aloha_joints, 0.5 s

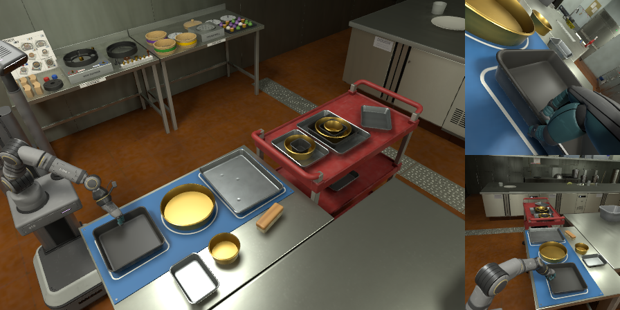R joints -21 28 22 100 -56 33 73, 481 298 834, -1 1 -100, 99 16 -1, 0, tips 14 30 105, 16 41 101, 4 40 96. Torso joints 435. Base. Camera 1529 211 1990, -63 42 -66, 59 81 -5
[-0.374, 0.480, 0.389, 1.743, -0.979, 0.572, 1.266, 0.00, 0.014, 0.030, 0.105, 0.016, 0.041, 0.101, 0.004, 0.040, 0.096, 0.435, 0.000, 0.000, 0.000]

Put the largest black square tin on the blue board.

[-0.326, 0.430, 0.449, 1.699, -0.865, 0.653, 1.145, 0.13, 0.014, 0.022, 0.104, 0.017, 0.050, 0.102, 0.004, 0.049, 0.099, 0.435, 0.000, 0.000, 0.000]
